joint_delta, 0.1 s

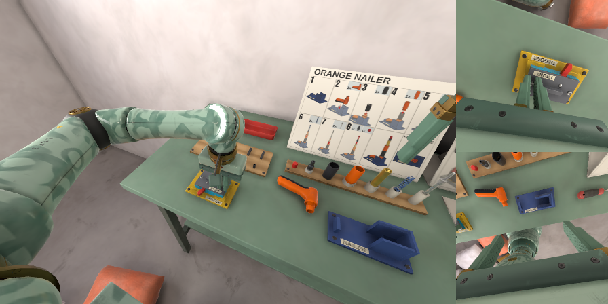R joints 131 43 -87 104 -115 134 -165, 469 -199 279, -1 -1 -100, 0 -100 1, 110. L joints 91 42 -80 118 121 -118 -63, 455 160 48, 0 1 -100, -4 100 1, 8. Torso joints 212. Base. Head 24 43. Camera 199 33 449, 67 29 -69, 40 -92 0

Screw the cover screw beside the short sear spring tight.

L504500494500499506529497 B500500500
